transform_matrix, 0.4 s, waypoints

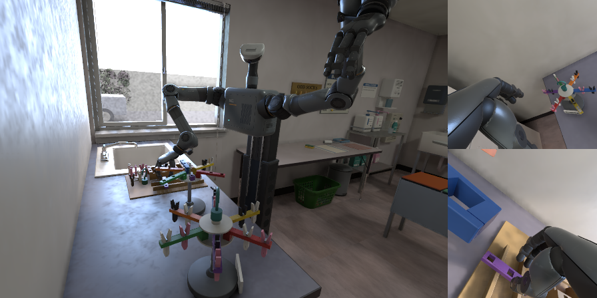R 512 -127 69, 6 -4 -100, 92 -38 7, 27, tips 16 25 124, 25 68 124, 6 68 125, -13 40 66. L 440 606 580, 0 0 -100, -100 0 0, 96, tips 17 13 122, 29 -106 123, 6 -107 125, -18 -107 121. Base. Camera 1024 818 535, -67 -69 -28, -73 68 6
right matrix: 0.378 0.924 0.063 0.512 0.926 -0.376 -0.038 -0.127 -0.012 0.072 -0.997 0.069; gripper: 0.027; thumb: 0.016 0.025 0.124; index: 0.025 0.068 0.124; middle: 0.006 0.068 0.125; ring: -0.013 0.040 0.066
left matrix: 0.001 -1.000 0.000 0.440 -1.000 -0.001 0.000 0.606 0.000 0.000 -1.000 0.580; gripper: 0.096; thumb: 0.017 0.013 0.122; index: 0.029 -0.106 0.123; middle: 0.006 -0.107 0.125; ring: -0.018 -0.107 0.121
base: 0.000 0.000 0.000

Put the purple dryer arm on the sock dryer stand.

right matrix: 0.385 0.921 0.063 0.512 0.923 -0.383 -0.039 -0.127 -0.011 0.073 -0.997 0.043
left matrix: 0.001 -1.000 0.000 0.441 -1.000 -0.001 -0.001 0.606 0.001 0.000 -1.000 0.580
